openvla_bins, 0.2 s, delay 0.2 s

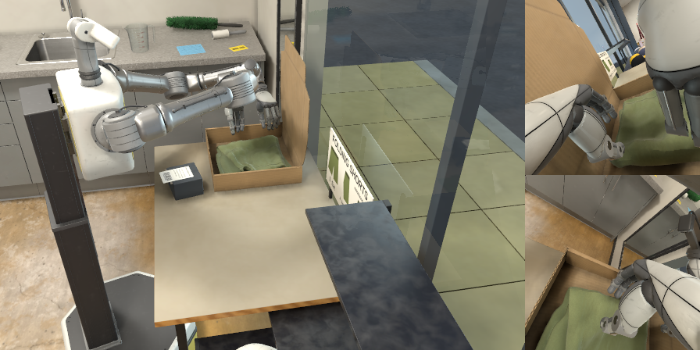R -119 -186 2094, 7 97 25, 15 -26 95, 45, tips 14 20 134, 25 82 135, 6 82 135, -11 82 131. L 18 -207 2123, 7 97 23, -49 -17 86, 46, tips 14 -20 134, 25 -82 135, 6 -82 136, -12 -83 132. Base. Camera 1139, 0 -82 -57

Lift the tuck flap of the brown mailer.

127 125 118 136 135 133 111 128 128 128 128 128 128 128 128 128 128 128 128 125 122 126 132 121 124 112 128 128 128 128 128 128 128 128 128 128 128 128 128 128 128
